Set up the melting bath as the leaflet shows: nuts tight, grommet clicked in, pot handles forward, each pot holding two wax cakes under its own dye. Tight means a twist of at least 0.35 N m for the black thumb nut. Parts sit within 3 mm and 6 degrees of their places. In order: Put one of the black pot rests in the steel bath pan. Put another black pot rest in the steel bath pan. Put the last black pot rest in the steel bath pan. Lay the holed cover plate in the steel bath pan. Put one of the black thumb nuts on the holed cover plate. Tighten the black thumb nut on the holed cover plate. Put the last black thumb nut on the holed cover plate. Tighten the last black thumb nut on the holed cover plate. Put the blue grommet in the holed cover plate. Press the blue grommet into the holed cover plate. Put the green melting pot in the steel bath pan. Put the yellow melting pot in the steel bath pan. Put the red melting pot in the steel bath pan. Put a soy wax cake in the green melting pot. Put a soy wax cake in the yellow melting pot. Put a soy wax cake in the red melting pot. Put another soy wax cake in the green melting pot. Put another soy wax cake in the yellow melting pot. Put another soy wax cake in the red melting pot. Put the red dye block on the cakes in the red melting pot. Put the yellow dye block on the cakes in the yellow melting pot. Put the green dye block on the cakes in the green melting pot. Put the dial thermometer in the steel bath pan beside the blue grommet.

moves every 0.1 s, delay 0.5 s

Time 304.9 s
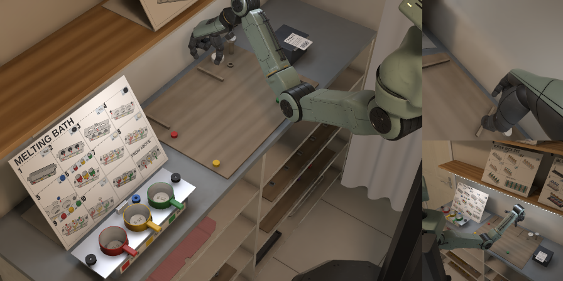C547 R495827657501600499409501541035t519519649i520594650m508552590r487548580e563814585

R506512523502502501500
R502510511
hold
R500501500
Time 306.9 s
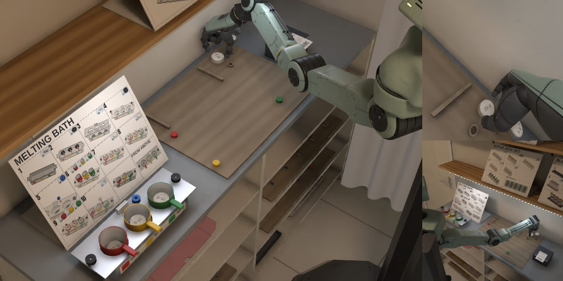C547 R504847686500600500411500546035t519519649i520594650m508552590r487548580e569797599

Rt500502500i500498500
Rt500505500i500495500
Rt500509500i500491500
Rt500511500i500490500
Rt500511500i501489500
Rt500500499i500498499
Rt501502499i501496499m500500497r500500497
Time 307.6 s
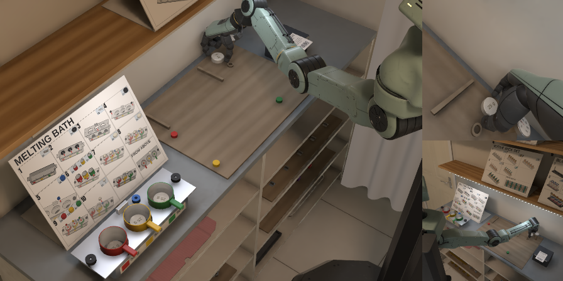C547 R504850686500600500411500547035t519519649i520593650m508552590r487548580e569798598

Rm500499496r500500496
R500498500t501507499i501494499
R500486499t500507499m500500496r500500496
R500473497m500500496
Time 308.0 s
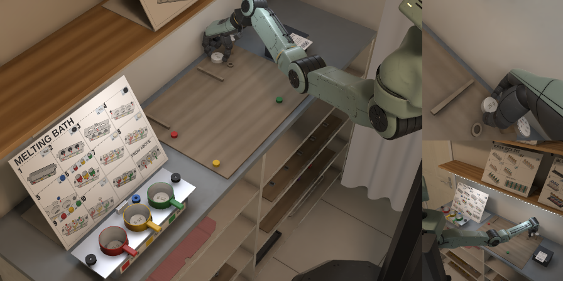C547 R504850686500600500411500547023t519527649i519586651m508552590r487548580e569798598

R499464490t500506499m500500496r500500497
R497462482m500500497r500501498
R496468473
R494475466m500501498r500501498
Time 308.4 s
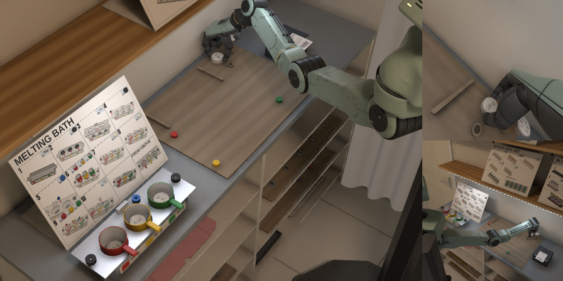C547 R504850686500600500411500547023t520526649i520585650m508552586r487549576e569798598

R493483459
R493487454
R492493449
R492497447
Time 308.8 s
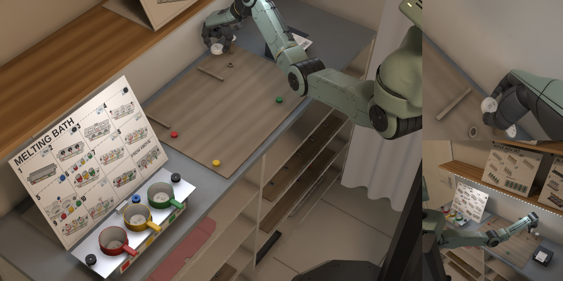C547 R503836682499600501412499547022t519527649i520585650m508552582r487549573e568801597

R492500447
R491500446
R490500446
R489501446
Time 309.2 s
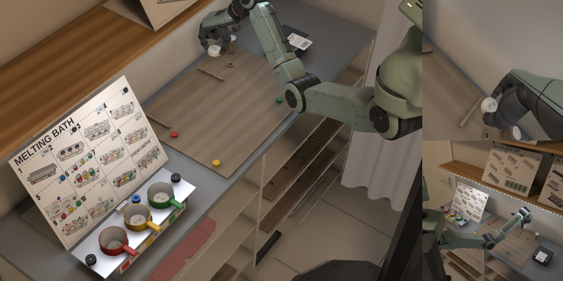C547 R500827665499600501412499547023t519527649i520585650m508553580r487550571e566812589

R487501447
R486501448
R484500448
R482500448
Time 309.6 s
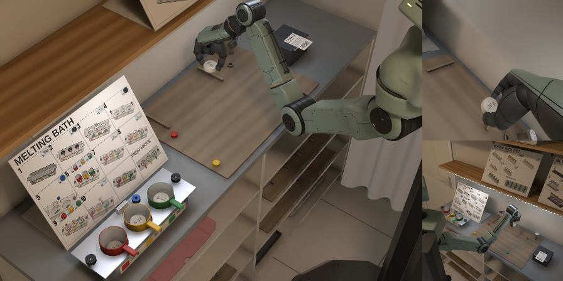C547 R497826642499600501412499547023t519527649i520585650m508553580r487550571e564823577

R481500449
R480501450
R480500450
R480500450
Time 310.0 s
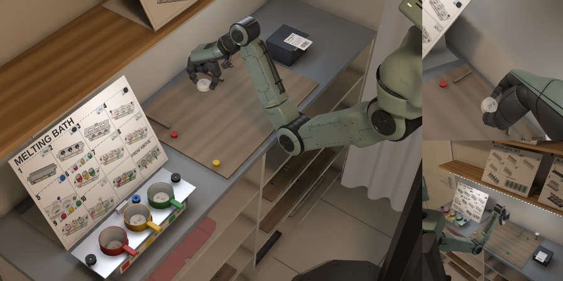C547 R491826619499600501412499547023t519527649i520585650m508553580r487550571e560831565

R479500451
R479500451
R480500451
R480500451499500500500
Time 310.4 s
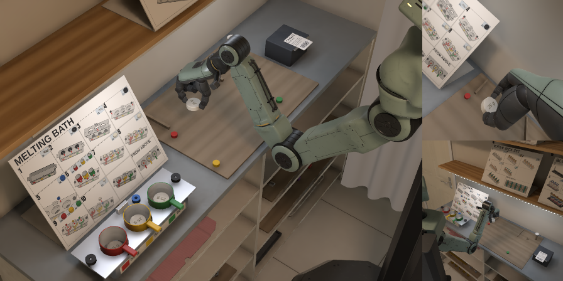C547 R482826597500600501412499547023t519527649i520585650m508553580r487550571e555835553

R480500451
R480499451
R480499451
R479500450
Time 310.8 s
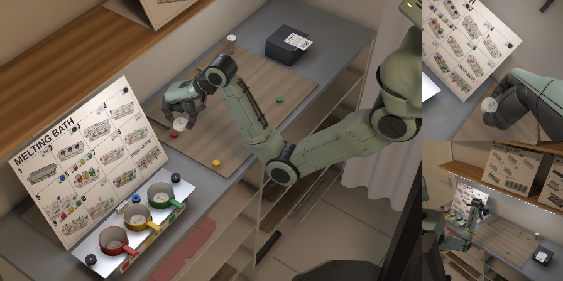C547 R473826575500600501412500547023t519527649i520585650m508553580r487550571e550836542

R480500451
R480500451
R480500451
R480500451
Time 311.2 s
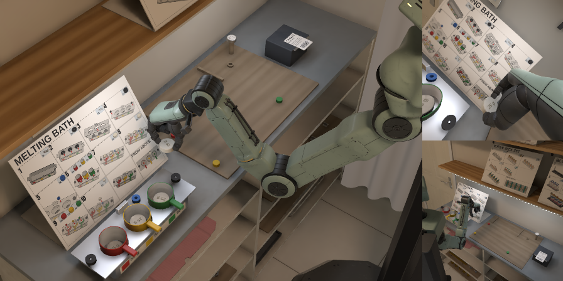C547 R463826554500600500412500547023t519527649i520585650m508553580r487550571e545835530

R480499451
R480499451
R480500451
R480501451
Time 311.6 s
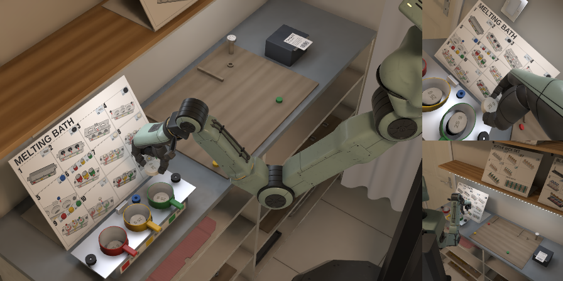C547 R454826532500600500412500547023t519527649i520585650m508553580r487550571e540833518

R480502452
R481503454
R485505462
R489506473
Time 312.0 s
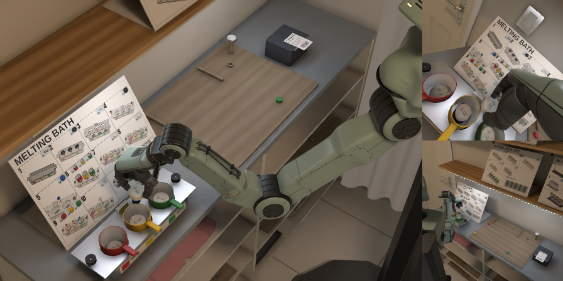C547 R444826511500600500412500547023t519527649i520585650m508553580r487550571e535828507

R494505485
R498502495
hold
hold
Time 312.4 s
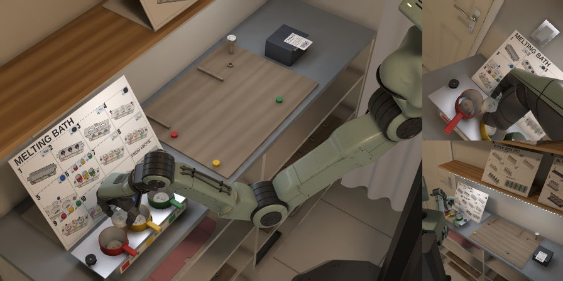C547 R435827490501600500412500547023t519527649i520585650m508553580r487550571e531821495

hold
Rt502506499i500494499
hold
hold
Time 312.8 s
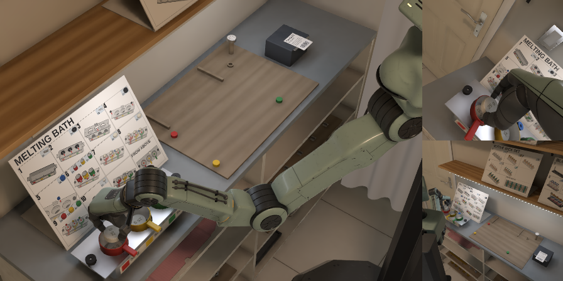C547 R432829482500600500412500547023t519527649i520585650m508553580r487550571e530819491

R498504501
R496508501
R497506500t499505499
R499502500
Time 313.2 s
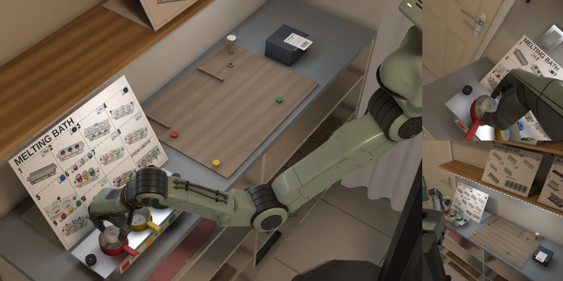C547 R432829482500600500412500547023t520527649i520585650m508553580r487550571e530819492

hold
hold
Rt500504499i500496499
Rt500502500i500499500
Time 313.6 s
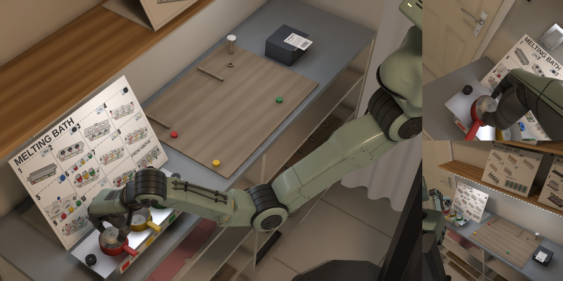C547 R431831482500600500412500547023t521527649i520585650m508553580r487550571e530819492

Rt500499500i500501500
hold
Rt500499500i500501500
Rt500499500i500501500
Rt500497500i500503500
Rt500493500i500507500m500500504r500499503
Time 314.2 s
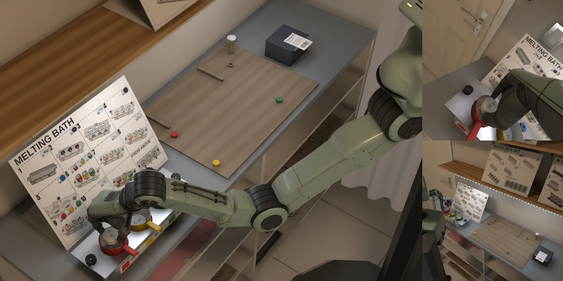C547 R431832482500600500412500547023t520526649i520585650m508553580r487550571e530819492

Rt500491500i500509500m500500506r500499506
Rm500500507r500499507
Ri500504500m499500505
Rm499500504r500500503
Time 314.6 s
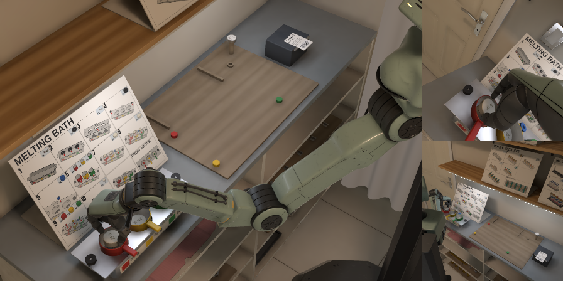C547 R431832482500600500412500547025t520525649i520586650m508553580r487550571e530819492

hold
Rm500500501
Rr500500501
hold
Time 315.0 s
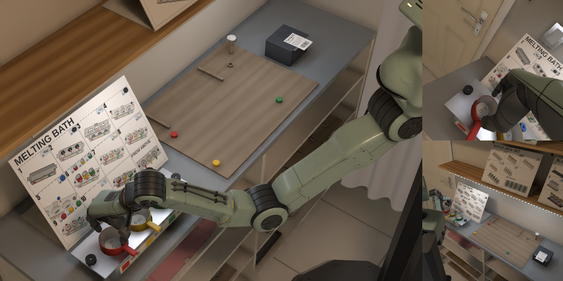C547 R431831482500600500412500547038t520517649i519595650m508552586r487549576e530819492

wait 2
R506496497t500497500i500504500
R513493493501500501500t500493500i500507500
R519494490501500502500t500490500i500510500
R524498488501500502500t500489500i500511500
R524501487501500502500t500489500i500511500
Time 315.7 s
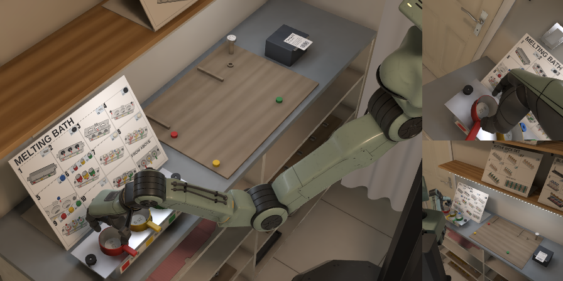C547 R431831482500600500412500547040t520515649i519596650m508552589r487549580e530819492

R523503487501500501500t500489500i500511500
R517507491t500489500i500511500
R510510494501500500500t500489499i500510499
R504507498t500492499i500507499
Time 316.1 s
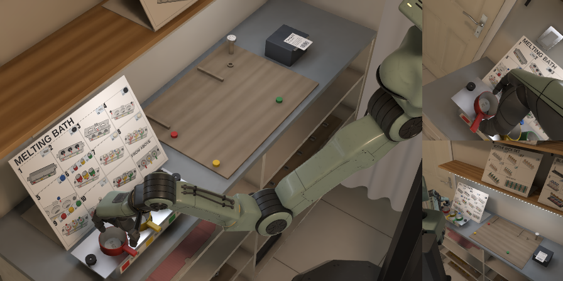C547 R437829479497600501412497547052t520508649i519605650m508552589r487549580e533822490

hold
R500500500
hold
hold
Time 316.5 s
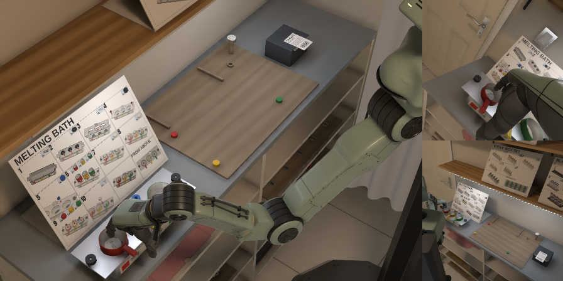C547 R445831474495600502412495547074t519493649i519620650m508552589r487549580e540828487

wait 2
R500510500
R500519500
R500519500
R500515500
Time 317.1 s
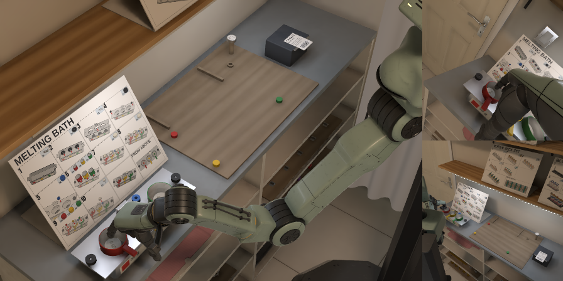C547 R446833474495600503412495547082t519487648i519624648m508552589r487549580e541829487

R500511500
R501508501
R503504502
R504501502
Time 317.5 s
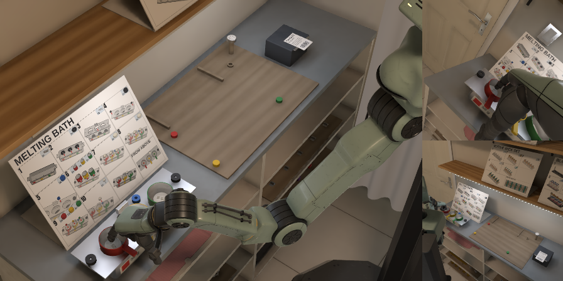C547 R446838474496600503412495547082t519487648i519625648m508552589r487549580e543831488

R503493502
R501483501
R496472502
R489468505499500499500
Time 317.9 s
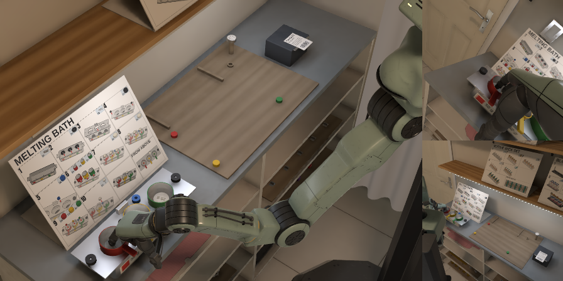C547 R446842474495600503412494547082t519487648i519625648m508552589r487549580e545833489

R476479511499500498500
R465493517499500497500
R466500516499500497500
R474500513499500498500
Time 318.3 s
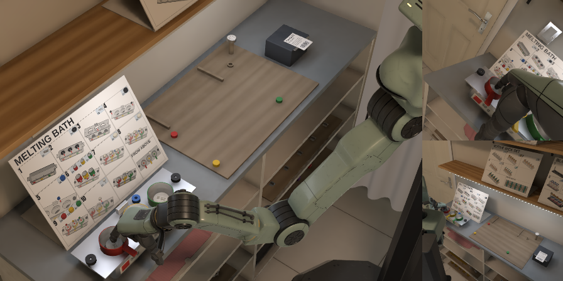C547 R447837474495600503412495547082t519487648i519625648m508552589r487549580e544832489

R486500507
hold
hold
hold
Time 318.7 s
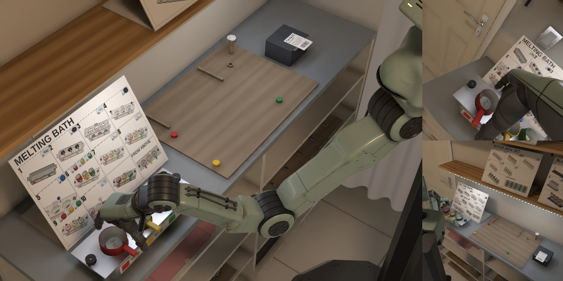C547 R436830480499600501412498547082t519487648i519625648m508552589r487549580e534823490

hold
hold
hold
hold
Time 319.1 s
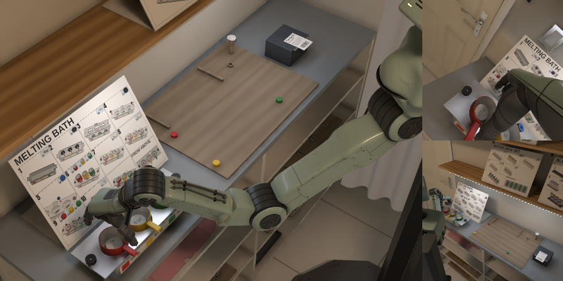C547 R431830482500600500412500547082t519487648i519625648m508552589r487549580e529818492

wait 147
R506495511t500507501i500491502
R512492524t500510501i500488502
R517493537t500513501i500486501
R520495544t500511500i500488500
R522498547t500511500i500489500
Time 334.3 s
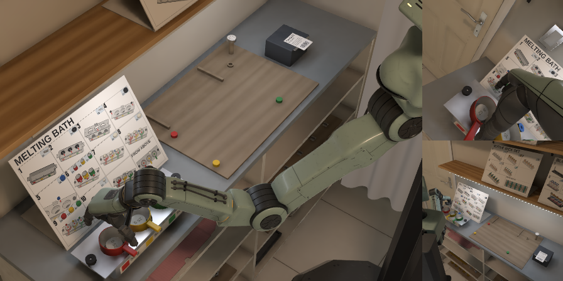C547 R431830482500600500412500547082t519487648i519625648m508552589r487549580e530819492

R523499548t500511500i500490500
R523500549t500511500i500490500
R524500550t500511500i500489500
R524500550t500510500i500489500
